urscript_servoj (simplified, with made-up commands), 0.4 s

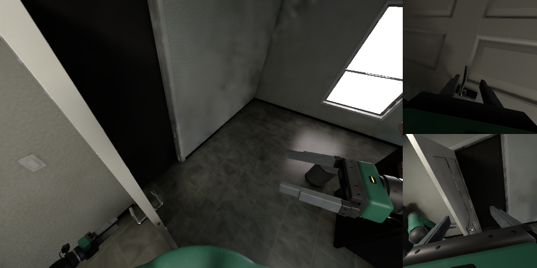R joints 39 -18 -20 120 61 109 75, 303 -214 1611, 51 81 -28, 83 -55 -9, 110. L joints 98 76 17 99 -131 -59 -76, 324 455 1068, 81 -47 -35, 29 -20 94, 56. Torso joints 914. Base. Head 0 43. Camera 113 4 1907, 73 0 -68, 0 -100 0
right: servoj([0.6889, -0.3057, -0.3451, 2.0888, 1.0693, 1.9070, 1.3080])
right: rq_move(0)
left: servoj([1.7041, 1.3340, 0.2982, 1.7263, -2.2864, -1.0345, -1.3319])
left: rq_move(125)
set_torso([0.914])
set_base([0.000, 0.000, 0.0000])
set_head([-0.0016, 0.7493])

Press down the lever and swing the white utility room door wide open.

right: servoj([0.6883, -0.3086, -0.3425, 2.0889, 1.0697, 1.9052, 1.3114])
left: servoj([1.7008, 1.1874, 0.2885, 1.8271, -2.2826, -0.9684, -1.3424])
set_base([0.000, 0.000, 0.0002])
